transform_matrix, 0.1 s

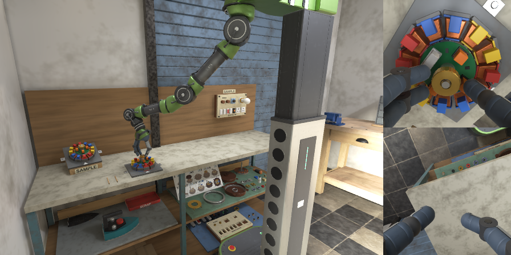R 268 -477 319, 0 0 -100, 24 97 0, 66, tips 0 -21 146, 12 104 128, -12 21 147. L 428 602 93, 4 3 -100, -84 -54 -5, 33, tips 0 25 146, 12 -25 147, -12 -25 147. Base. Camera -700 905 519, 85 -48 -23, -49 -87 -1
right matrix: -0.970 0.244 0.003 0.268 0.244 0.970 0.004 -0.477 -0.002 0.004 -1.000 0.319; gripper: 0.066; thumb: 0.000 -0.021 0.146; index: 0.012 0.104 0.128; middle: -0.012 0.021 0.147
left matrix: 0.537 -0.843 0.042 0.428 -0.844 -0.536 0.031 0.602 -0.004 -0.052 -0.999 0.093; gripper: 0.033; thumb: 0.000 0.025 0.146; index: 0.012 -0.025 0.147; middle: -0.012 -0.025 0.147
base: 0.000 0.000 0.000

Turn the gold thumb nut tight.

right matrix: -0.970 0.244 0.003 0.268 0.244 0.970 0.003 -0.477 -0.002 0.004 -1.000 0.319
left matrix: 0.942 -0.334 0.014 0.429 -0.334 -0.941 0.042 0.600 -0.001 -0.044 -0.999 0.094; index: 0.012 -0.024 0.147
